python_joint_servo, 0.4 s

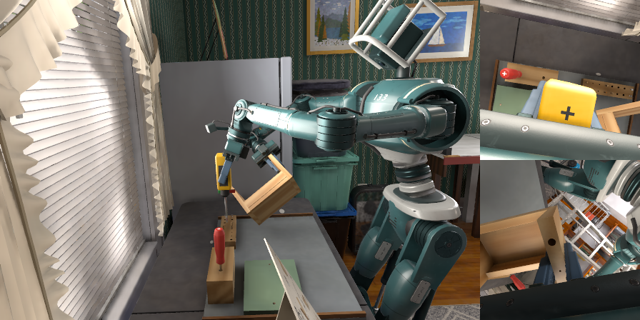R joints 89 53 -114 83 -22 81 -73, 402 -189 997, -47 76 -45, -80 -15 58, 15. L joints 90 26 -84 80 72 -81 51, 608 112 1060, 38 -2 -93, -6 -100 0, 42. Torso joints 449. Base. Camera 555 1122 1351, 0 -97 -23, -100 1 -4
right.servo_j([1.559, 0.923, -1.992, 1.447, -0.389, 1.413, -1.272])
right.gripper.move(0.015)
left.servo_j([1.564, 0.451, -1.468, 1.395, 1.248, -1.421, 0.888])
left.gripper.move(0.042)
torso.move(0.449)
base.move(0.000, 0.000, 0.000)

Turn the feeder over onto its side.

right.servo_j([1.627, 0.906, -1.999, 1.557, -0.716, 1.408, -1.621])
right.gripper.move(0.000)
left.servo_j([1.475, 0.513, -1.533, 1.340, 1.197, -1.280, 0.858])
left.gripper.move(0.032)
torso.move(0.448)
